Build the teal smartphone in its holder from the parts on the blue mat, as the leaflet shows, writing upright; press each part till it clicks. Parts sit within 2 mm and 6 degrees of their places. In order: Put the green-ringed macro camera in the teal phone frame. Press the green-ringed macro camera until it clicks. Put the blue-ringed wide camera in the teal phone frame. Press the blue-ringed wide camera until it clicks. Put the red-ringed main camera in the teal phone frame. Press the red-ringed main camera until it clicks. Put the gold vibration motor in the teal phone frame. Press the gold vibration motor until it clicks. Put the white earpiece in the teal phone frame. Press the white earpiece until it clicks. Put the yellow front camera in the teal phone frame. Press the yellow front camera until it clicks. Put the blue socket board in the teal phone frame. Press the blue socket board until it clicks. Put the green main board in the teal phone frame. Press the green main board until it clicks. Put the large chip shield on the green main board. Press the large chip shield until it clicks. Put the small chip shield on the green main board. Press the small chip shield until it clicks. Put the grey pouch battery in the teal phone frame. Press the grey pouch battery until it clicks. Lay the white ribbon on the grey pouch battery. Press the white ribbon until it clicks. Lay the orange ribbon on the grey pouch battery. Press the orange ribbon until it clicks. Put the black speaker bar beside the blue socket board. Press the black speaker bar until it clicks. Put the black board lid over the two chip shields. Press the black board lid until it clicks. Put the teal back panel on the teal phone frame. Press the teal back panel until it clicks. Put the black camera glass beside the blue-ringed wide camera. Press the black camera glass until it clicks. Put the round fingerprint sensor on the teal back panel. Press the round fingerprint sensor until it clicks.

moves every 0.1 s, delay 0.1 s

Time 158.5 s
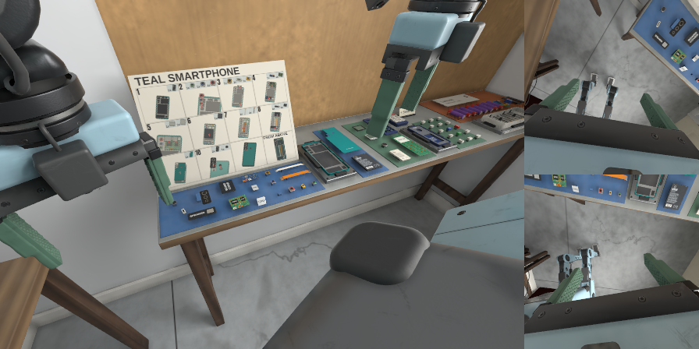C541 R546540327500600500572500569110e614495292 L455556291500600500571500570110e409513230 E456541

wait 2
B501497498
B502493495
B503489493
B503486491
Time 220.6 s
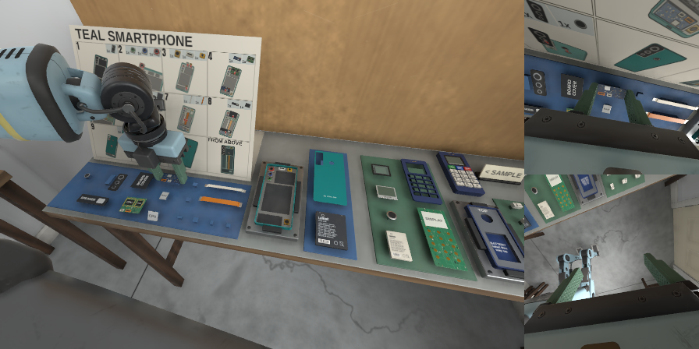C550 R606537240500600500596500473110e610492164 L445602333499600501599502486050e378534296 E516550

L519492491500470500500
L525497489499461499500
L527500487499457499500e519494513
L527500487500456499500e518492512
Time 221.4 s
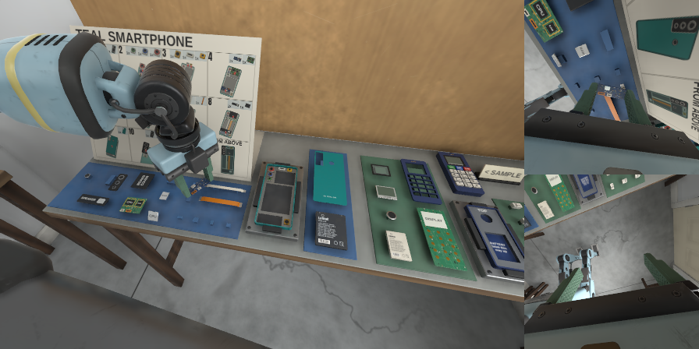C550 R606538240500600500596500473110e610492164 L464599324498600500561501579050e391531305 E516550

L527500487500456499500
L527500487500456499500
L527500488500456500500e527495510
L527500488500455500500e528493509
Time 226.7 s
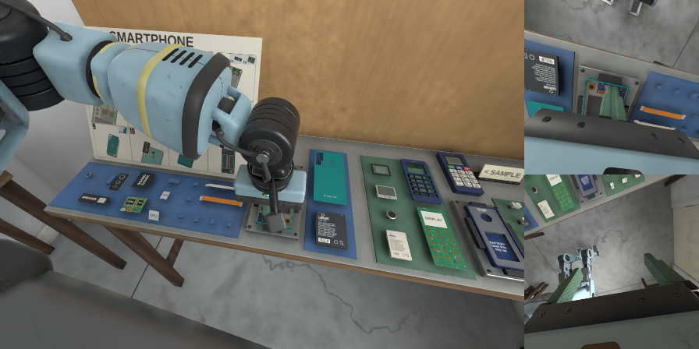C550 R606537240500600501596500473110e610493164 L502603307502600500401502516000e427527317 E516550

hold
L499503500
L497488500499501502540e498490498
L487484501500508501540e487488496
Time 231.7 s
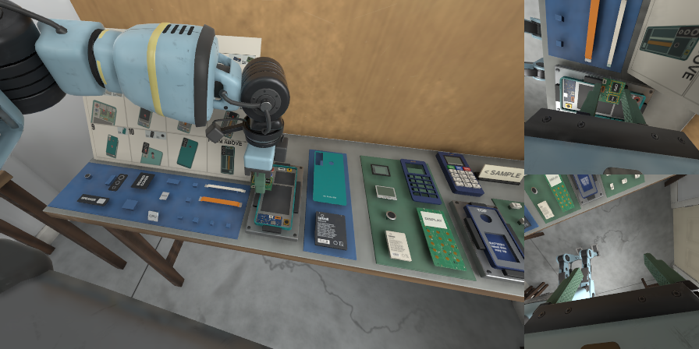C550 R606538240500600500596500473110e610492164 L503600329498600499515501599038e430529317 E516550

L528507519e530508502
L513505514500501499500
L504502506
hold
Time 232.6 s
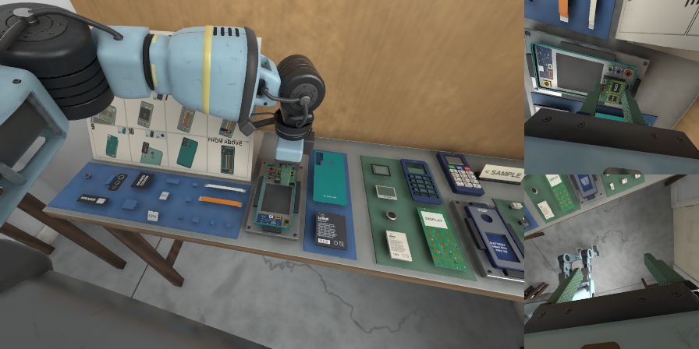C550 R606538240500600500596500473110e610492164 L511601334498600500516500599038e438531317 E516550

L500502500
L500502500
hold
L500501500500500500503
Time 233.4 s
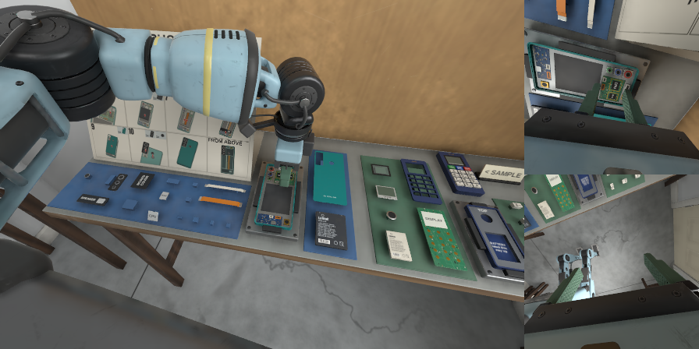C550 R606538240500600500596500473110e610492164 L511602334498600500516500599041e438531317 E516550

L500495500
hold
hold
L500500500500500500460
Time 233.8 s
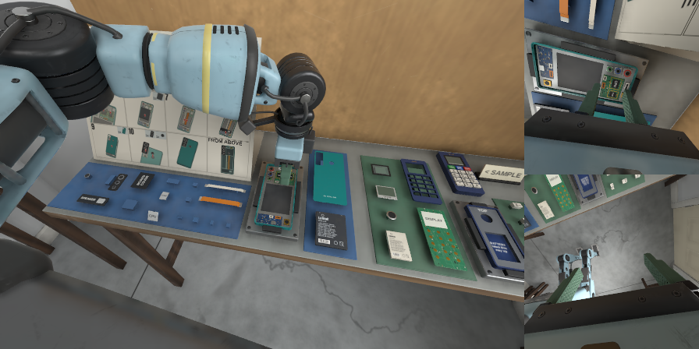C550 R606538240500600500596500473110e610492164 L511601334498600500516500599041e438531317 E516550

hold
L499503500
L499506500
L500507500
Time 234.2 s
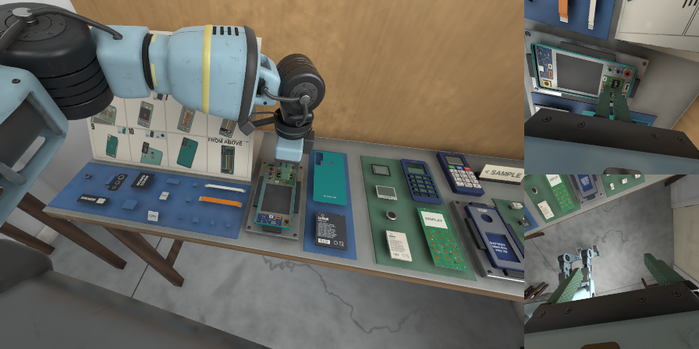C550 R606538240500600500596500473110e610492164 L511602334498600500516500599000e438531317 E516550

L501505500
L500505500
L500506500
L500508500
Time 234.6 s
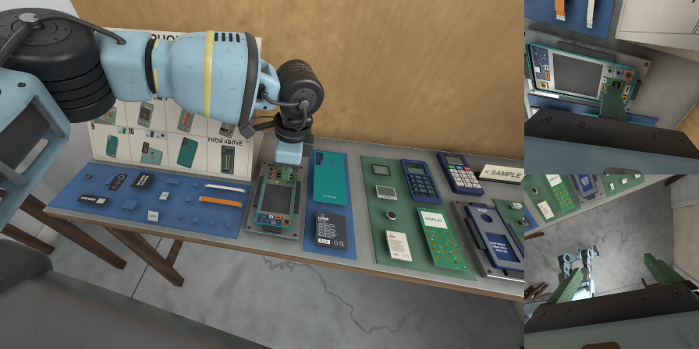C550 R606538240500600500596500473110e610492164 L511603334499600500516500599000e438532317 E516550

L500510500500500500500
L500512500
L499513500
hold
L499513500
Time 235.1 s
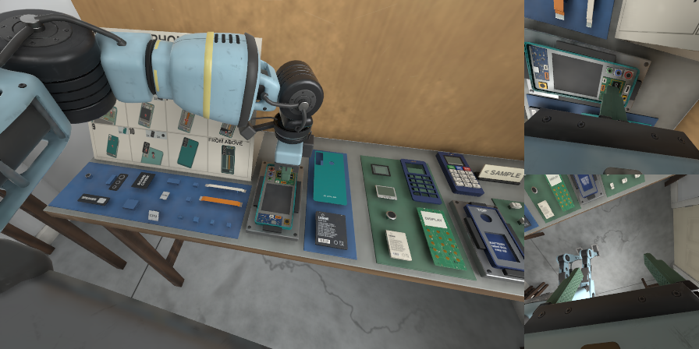C550 R606538240500600501596500473110e610492164 L511603335499600501516499599000e438532318 E516550

hold
hold
L499516500
L499519500
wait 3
L499502500
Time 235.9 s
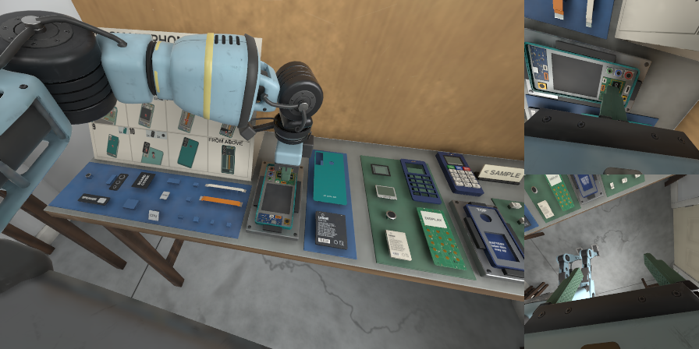C550 R606538240500600501596500473110e610493164 L511604335499600501516499599000e438533318 E516550

L497487499499501501533
L487483493500508500500
L473487485500516499500
L457495479500526500500e456493497
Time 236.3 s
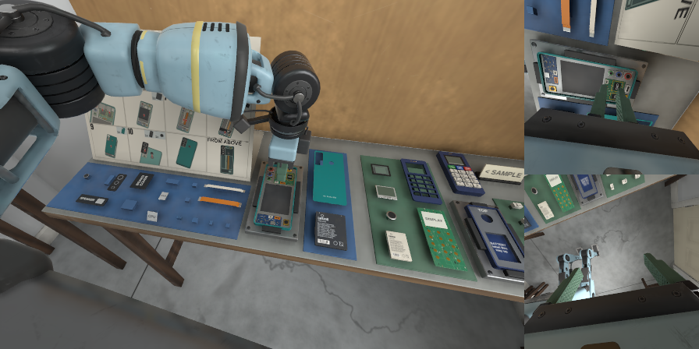C550 R606537240500600500596500473110e610492164 L505599331499600500528500596032e431530317 E516550

L446499478500534500500e446494493
L442501480500537500500
L440501482500538500500
L441499482500538501500
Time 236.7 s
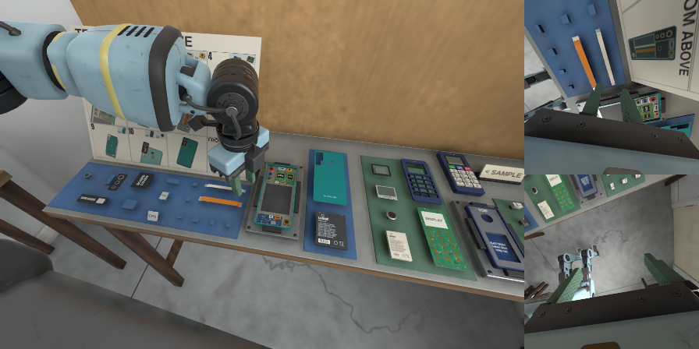C550 R606537240500600500596500473110e610492164 L482598322500600501572500569033e406529312 E516550

L441500482500537501500e442503474
L441501480500538501500e444504469
L441501479499538501500
L446500480499534501500
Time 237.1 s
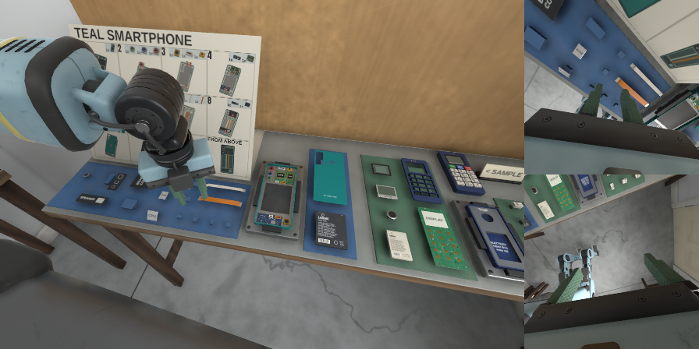C550 R606537240500600501596500473110e610492164 L457598314500600501598500520033e382532299 E516550

L451502482500530501500
L465505487500523501500
L478509492500515501500
L490507497500507501500
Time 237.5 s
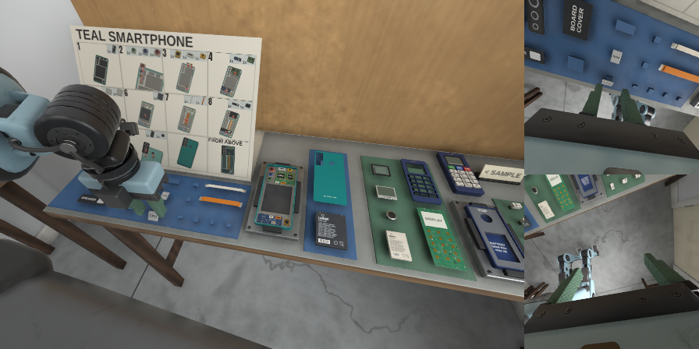C550 R606538240500600500596500473110e610493164 L442600308499600501599501487033e369536287 E516550

hold
L500500500
L500500500
L500501500
L500507501500501500500
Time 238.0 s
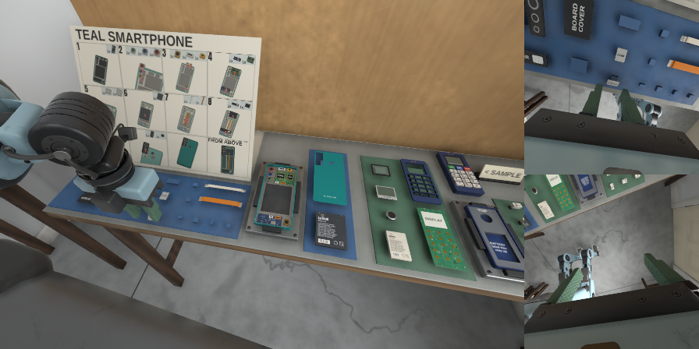C550 R606538240500600500596500473110e610492164 L440601307499600501599501484033e367537284 E516550

L500514501
L500513500
L500508499
L500503500
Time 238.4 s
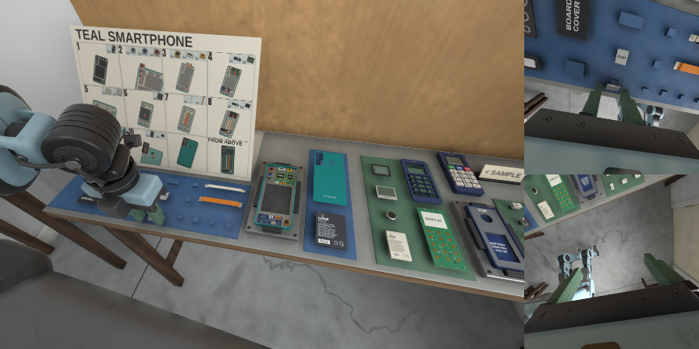C550 R606538240500600500596500473110e610492164 L440606307499600501599501483033e367539285 E516550

L500502500
hold
hold
L500500500500500500487
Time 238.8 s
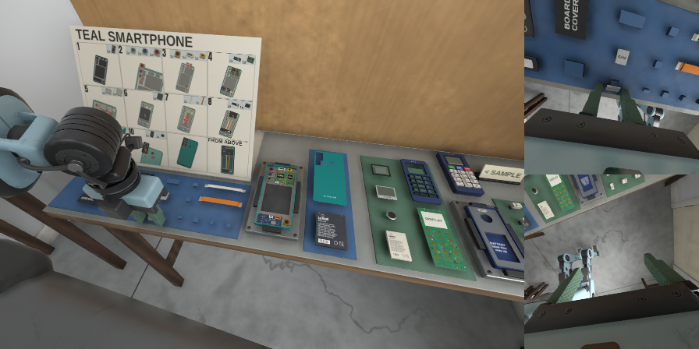C550 R606538240500600500596500473110e610492164 L440607307499600501599501483033e367539285 E516550

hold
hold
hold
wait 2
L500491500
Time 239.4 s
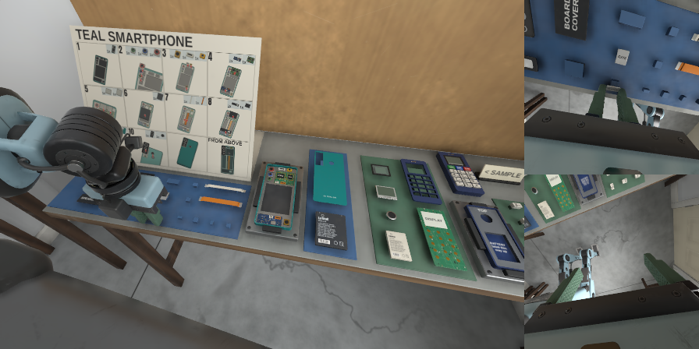C550 R606538240500600500596500473110e610492164 L440607307499600501599501483022e367539285 E516550

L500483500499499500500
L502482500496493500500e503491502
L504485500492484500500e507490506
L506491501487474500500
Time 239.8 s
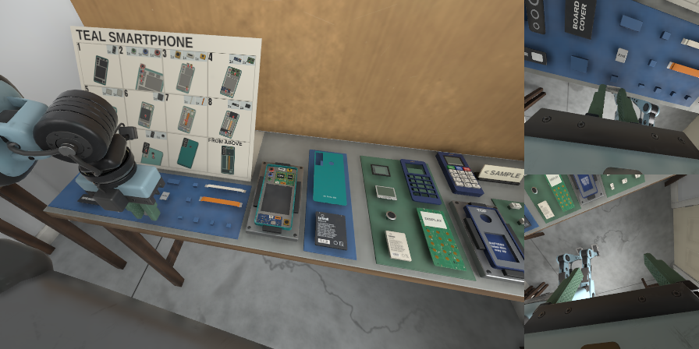C550 R606538240500600500596500473110e610493164 L441600307499600495600500494022e368536286 E516550

L507497501483466499500
L508499500481463496500
L509500500482463493500
L509499500483462491500
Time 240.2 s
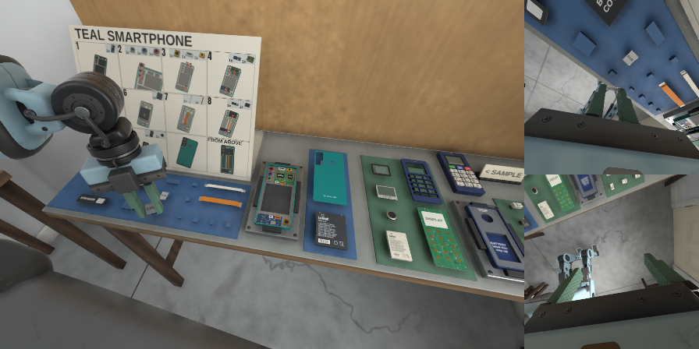C550 R606537240500600500596500473110e610492163 L444598307510596474592501539022e369536287 E516550

L508498501485462489500e485508482
L508498501487462486500e481508474
L509498500489463485500
L508499500491465485500
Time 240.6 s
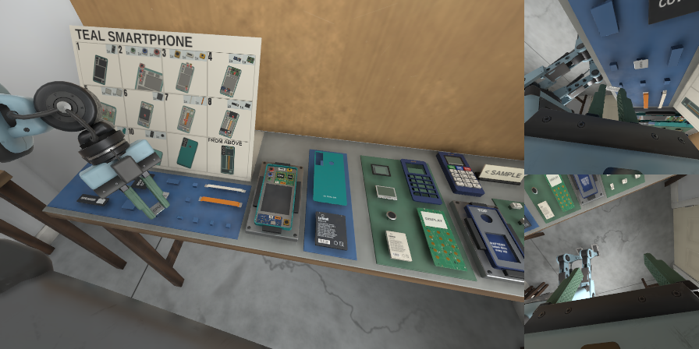C550 R606538240500600500596500473110e610492164 L448598308548583472550500586022e361541276 E516550

L507500500494470486500
L505507501496477489500
L503514500498486493500
L502512500499493496500
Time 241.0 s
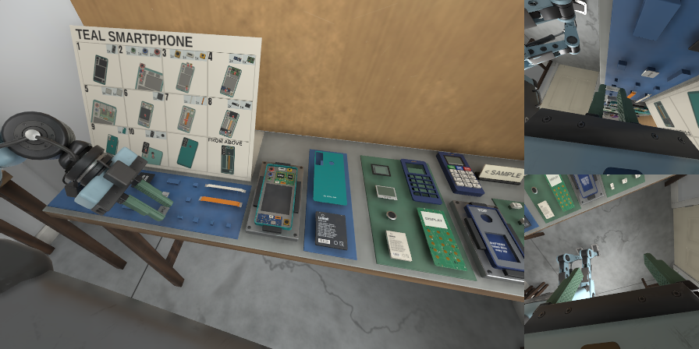C550 R606538240500600500596500473110e610492164 L450600308567573486520501598022e356544266 E516550

hold
hold
hold
L500504500501501501500
L499508500500501502500
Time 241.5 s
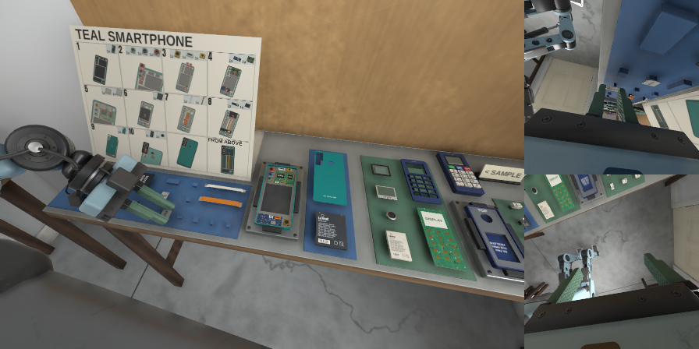C550 R606538240500600500596500473110e610492164 L450602308569572488516501599022e356545265 E516550

L499508500
L500506500
hold
L500501500500500500508
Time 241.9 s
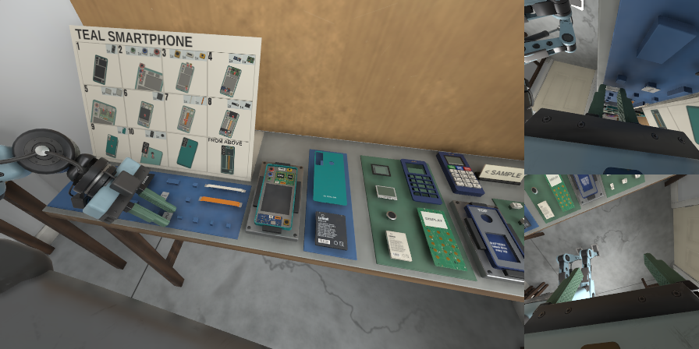C550 R606538240500600500596500473110e610492164 L450605308568573487517501599022e356545266 E516550

hold
hold
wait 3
L500499500
L500495500
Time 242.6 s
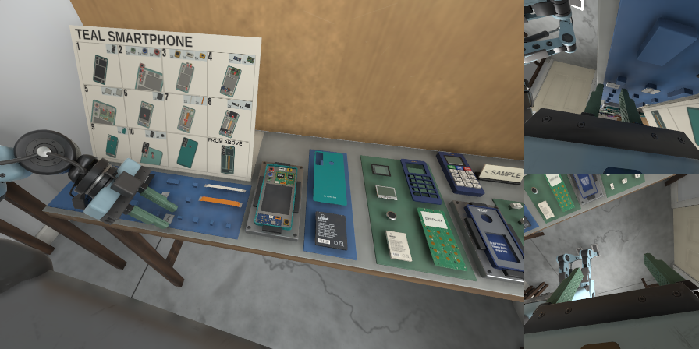C550 R606538240500600500596500473110e610492164 L450605308568573487517501599030e356545266 E516550

L500491500501500501504
L500491499502500508500
L499492499503500517500
L499497500504500527500
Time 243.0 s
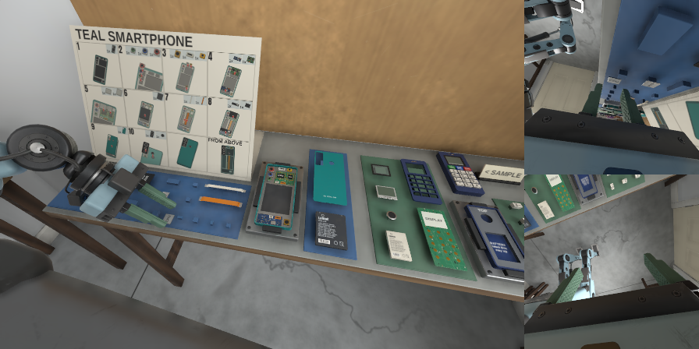C550 R606538240500600500596500473110e610492164 L450602308562578489517501599034e357544268 E516550

Re500500501 L499501501506500535500e524483544
L498502502507500535500
L498501502507500532500
L498504501505500523500
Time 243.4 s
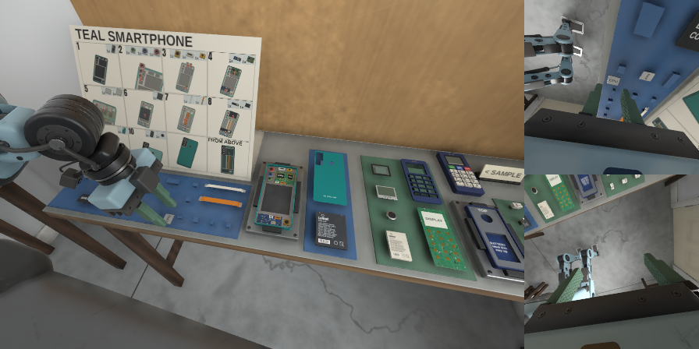C550 R606538240500600500596500473110e610492164 L449601308524597495517501599034e365538282 E516550

L499507500503500515500e524488524
L499506499501499507500e514492512
Le505498504
L500500500
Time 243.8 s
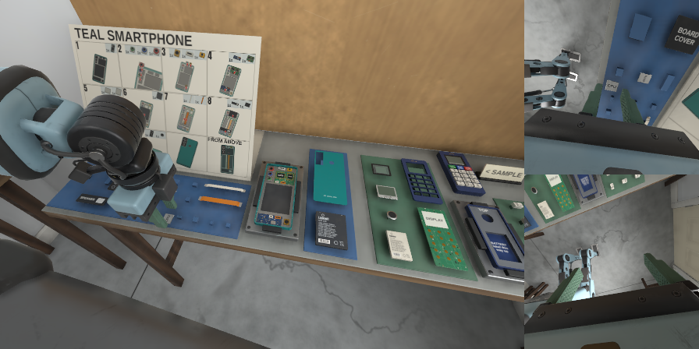C550 R606537240500600500596500473110e610492163 L449603308499600500516500599034e375533293 E516550

hold
L500501500500499500500
L500499500499491500500
L500498500499482500500
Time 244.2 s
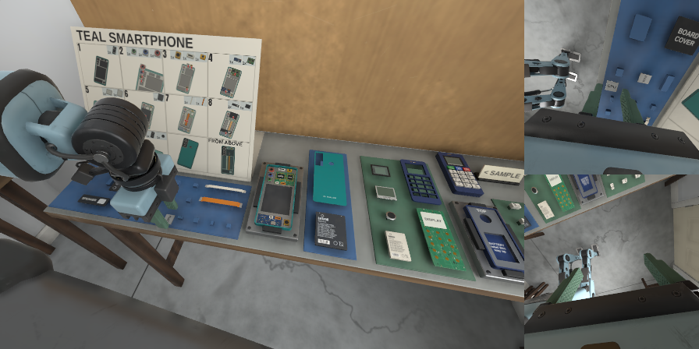C550 R606538240500600500596500473110e610493164 L449604308499600500514500599034e375534293 E516550

L500499500500470500500
L500500500500461500500
L499500500500456500500e500500499
L499500500500456500500
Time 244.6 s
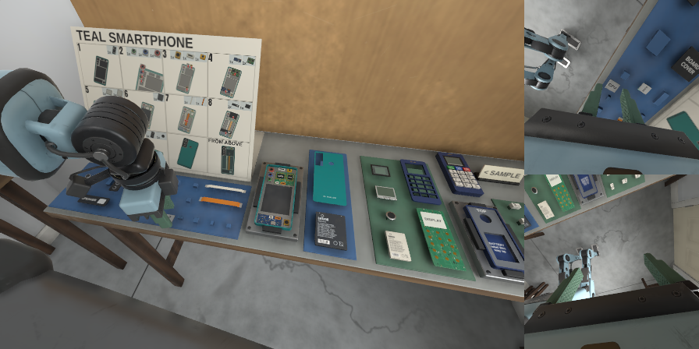C550 R606538240500600500596500473110e610493164 L449604308499600499467501594034e375535293 E516550

L500500500500456500500
L500500500499456499500e499498498
L499500500500456499500
L499499500500456500500
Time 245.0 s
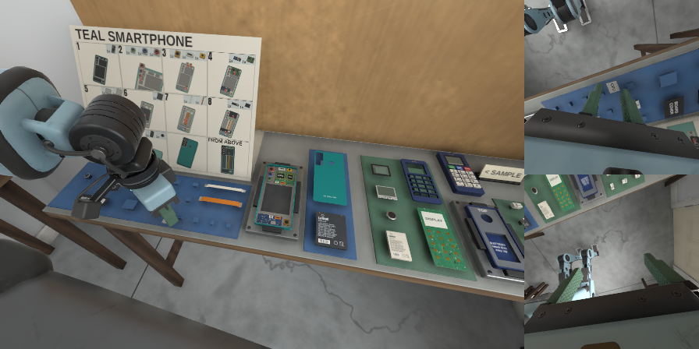C550 R606537240500600500596500473110e610492164 L449603308500600499421501561034e374534293 E516550

L500500500500456500500
L500500500500456500500
L499500500499456500500e500497499
L499500500499456500500
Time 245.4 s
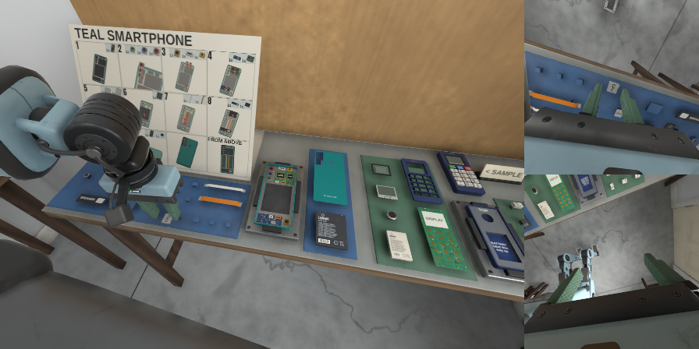C550 R606537240500600500596500473110e610492163 L449603308501600499400501492034e374534292 E516550

L500500500500456500500
L500501500500456500500
L500500500500456500500
L499500500500457500500e499498499
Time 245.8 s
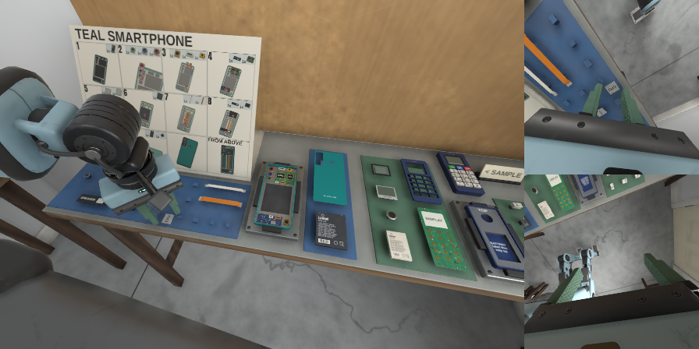C550 R606537240500600500596500473110e610492164 L448603308501600500426501433034e373535292 E516550

L499500500500460500500
L500500500500465500500
L500501500500474500500
L500502500500483500500
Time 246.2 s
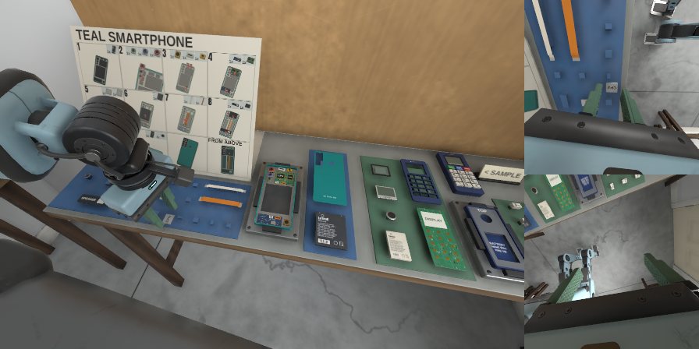C550 R606538240500600500596500473110e610492164 L448603309501600501468501405034e373535291 E516550

L500501500500491500500
hold
L500500500
hold
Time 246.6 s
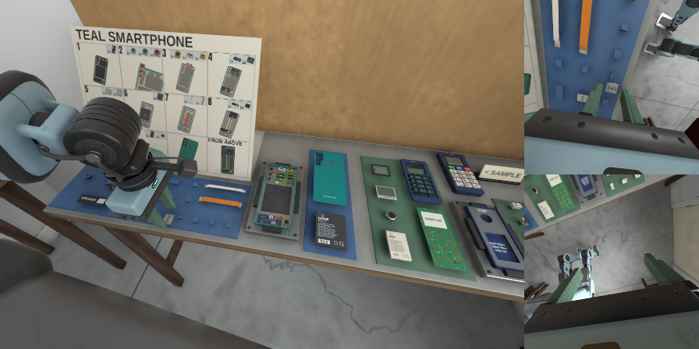C550 R606538240500600500596500473110e610492164 L448604309501600501484501401034e373535292 E516550

L500501500
L500504500499500500500
L500507500
L501508499499501500500
L500507499
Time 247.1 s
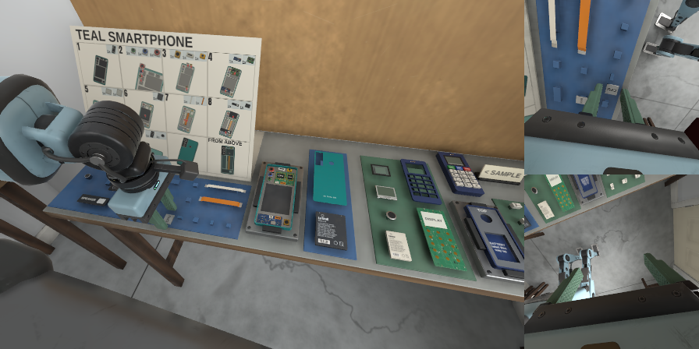C550 R606538240500600500596500473110e610492164 L448606308501600500483500401034e374536292 E516550

L500504500
hold
L500501500500500500486
hold
hold
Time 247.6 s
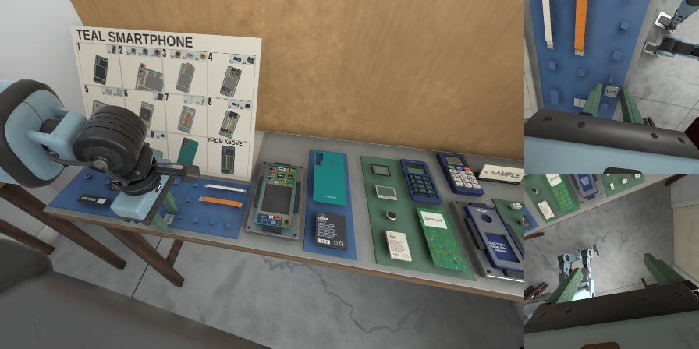C550 R606538240500600500596500473110e610492164 L448607308501600500483500401034e374537292 E516550

hold
L500501501
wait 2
L500492501
L502483501500501500500e500490499
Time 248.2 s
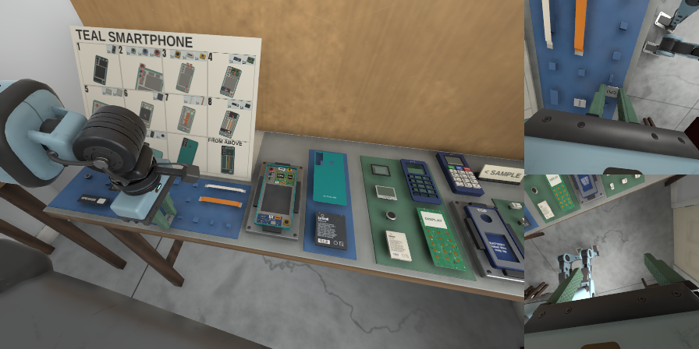C550 R606538240500600500596500473110e610492164 L448607308500600500483500401022e374537292 E516550

L513480505500509500500
L526484511500519500500
L542491520500531500500
L555496525500541500500e555488537
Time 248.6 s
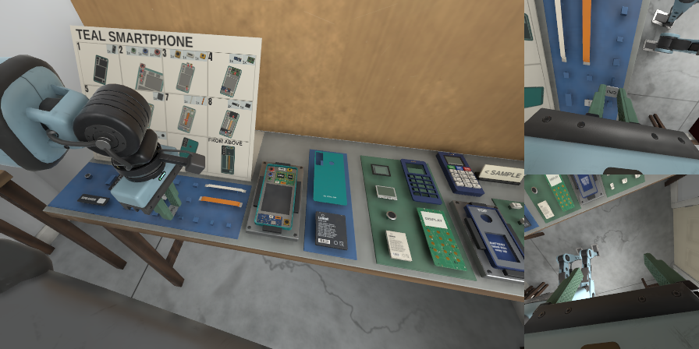C550 R606538240500600500596500473110e610492164 L456599312501600499465500406022e383531300 E516550

L562499524500546500500
L561500520501546500500
L560500515501546499500
L557500513500544499500
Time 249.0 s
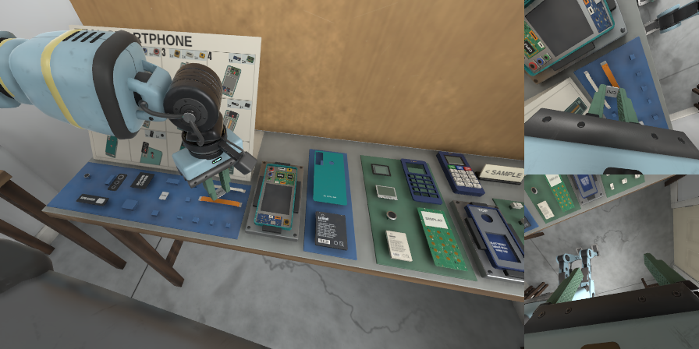C550 R606537240500600500596500473110e610492164 L479599321500600499418499442022e403529311 E516550

L553500513500542500500
L548501515501538500500e549503508
L538504525501528499500e540505504
L527507532501517499500
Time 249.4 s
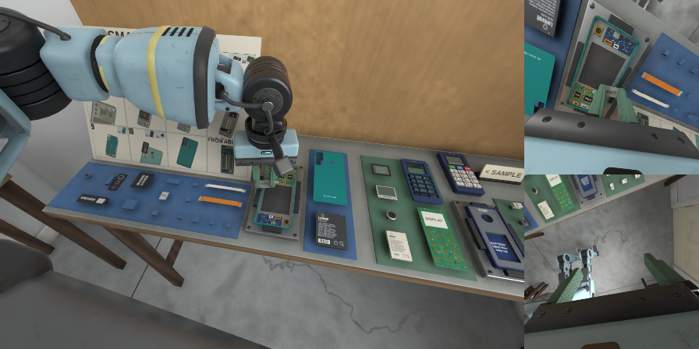C550 R606537240500600500596500473110e610492164 L502599326499600499400499500022e426531317 E516550

L514506523500508499500
L503503509
hold
hold
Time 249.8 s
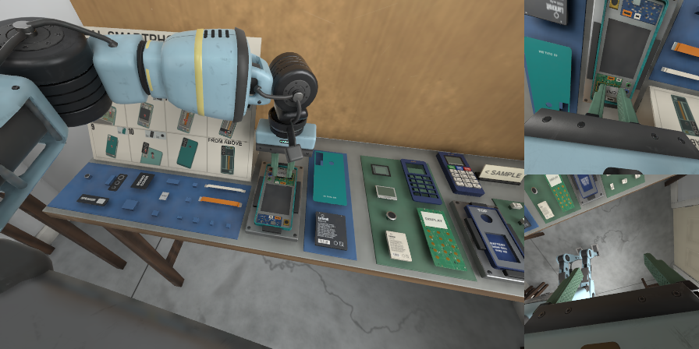C550 R606538240500600500596500473110e610492164 L509601335500600499401500516022e435534317 E516550

L500500501
L500500501
hold
L499502500
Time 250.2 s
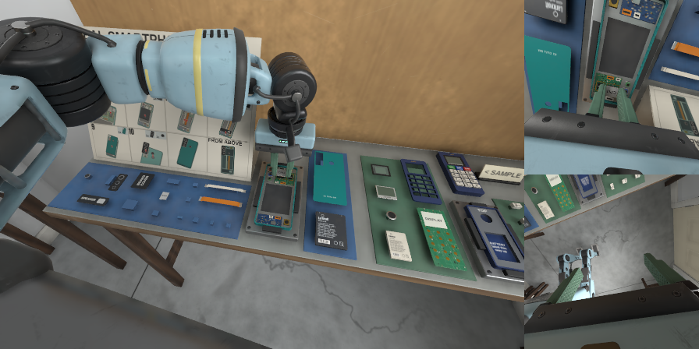C550 R606538240500600500596500473110e610492164 L509601336500600499401500516022e435534317 E516550

hold
L500503500
L500502500
L500502500
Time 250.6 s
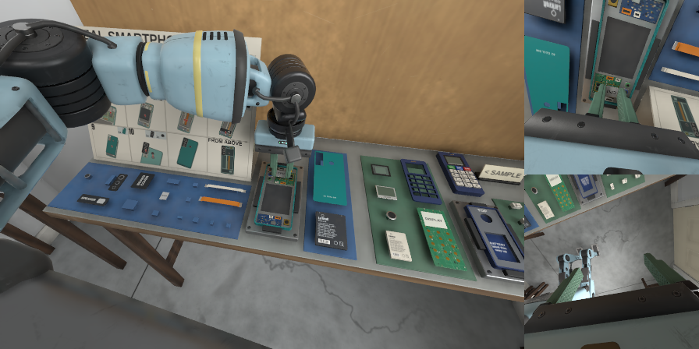C550 R606538240500600500596500473110e610492164 L509602336500600499401500516022e434534317 E516550

L500501500500500500505
hold
hold
hold
L500498500
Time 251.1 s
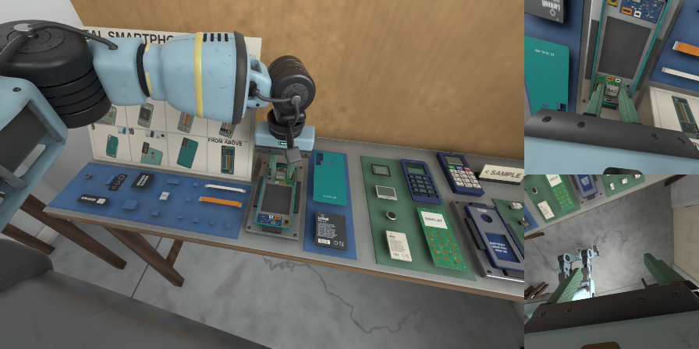C550 R606538240500600500596500473110e610492164 L509602336500600499401500516027e434535317 E516550

L500496500
L500495500
hold
hold
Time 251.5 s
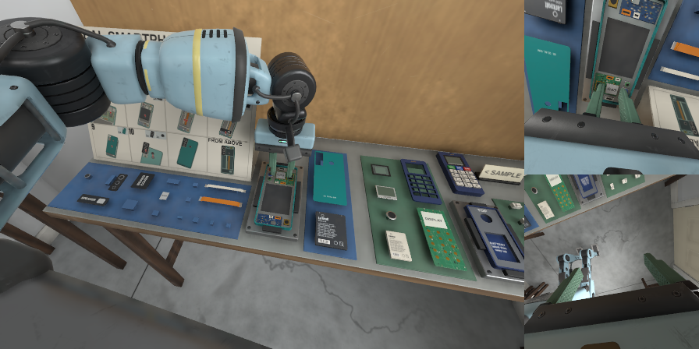C550 R606538240500600500596500473110e610492164 L509601336500600499401500516027e434534317 E516550

hold
L500500500500500500474
L500500501
L500502501
L500505500
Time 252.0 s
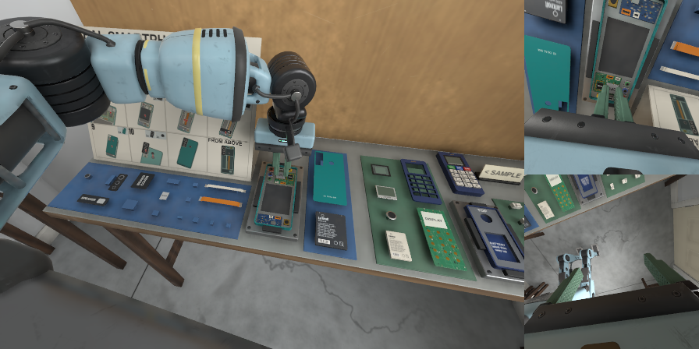C550 R606538240500600500596500473110e610492164 L509601336500600499401500516000e434534317 E516550

L500505500
L500505500
L500505500
L500505500
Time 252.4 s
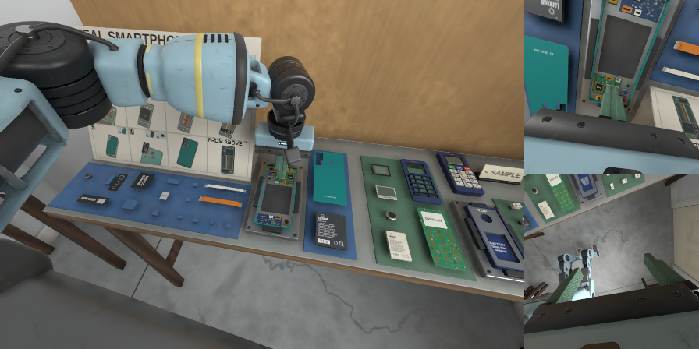C550 R606538240500600500596500473110e610492164 L509603336500600499401500516000e435535317 E516550

L500505499
L500506499
L500507499499500500500
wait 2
L500497499
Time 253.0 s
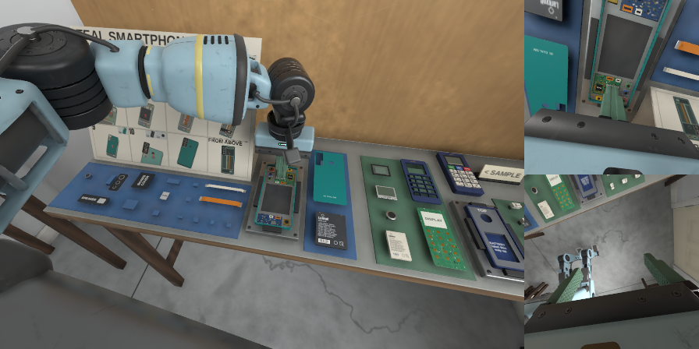C550 R606538240500600500596500473110e610493164 L509603336500600499401500516000e435535318 E516550

L497488498499502500531
L485486490500510499500
L468491481500519500500
L450496479500531500500
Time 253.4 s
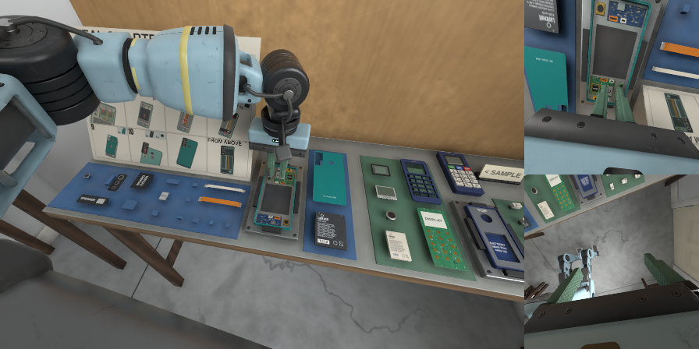C550 R606538240500600500596500473110e610492164 L504599333500600499403501526021e431533317 E516550

Re499500500 L438498482500541500500e439496489
L434500489500545500500e437499484
L435500496500546500500e439503479
L435500498500546500500e440505474
